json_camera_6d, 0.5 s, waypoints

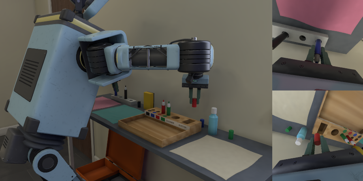R 267 48 1068, 6 92 38, -96 -6 29, 19. L -146 -5 1709, 21 90 39, -63 -18 75, 19. Base. Camera 452, 0 -97 -23
{"right": {"position": [0.267, 0.048, 1.068], "rotation": [-0.288, 0.385, -0.877, -0.956, -0.058, 0.288], "gripper": 0.019}, "left": {"position": [-0.146, -0.005, 1.709], "rotation": [-0.745, 0.400, -0.534, -0.635, -0.179, 0.752], "gripper": 0.019}, "base": [0.000, 0.000, 0.000]}

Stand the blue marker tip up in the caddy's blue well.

{"right": {"position": [0.267, 0.048, 1.069], "rotation": [-0.288, 0.385, -0.877, -0.956, -0.058, 0.288], "gripper": 0.010}, "left": {"position": [-0.146, -0.015, 1.707], "rotation": [-0.745, 0.400, -0.533, -0.635, -0.179, 0.752], "gripper": 0.012}, "base": [0.000, 0.000, 0.000]}
